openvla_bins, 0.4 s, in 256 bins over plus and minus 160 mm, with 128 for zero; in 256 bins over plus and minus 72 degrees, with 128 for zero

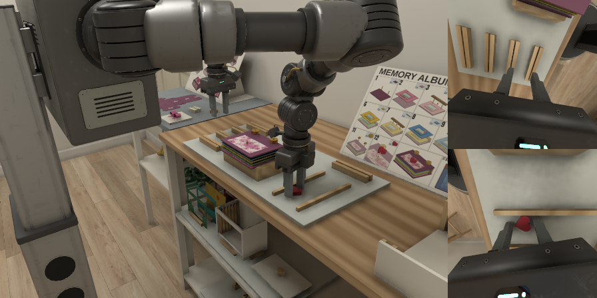R 185 103 923, 5 91 42, 70 -33 64, 43. L -14 -128 1203, 6 91 41, -83 27 -48, 36. Base. Camera 512, -5 -91 -41

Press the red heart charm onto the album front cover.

128 128 128 128 128 128 1 128 128 128 128 128 128 85 128 128 128
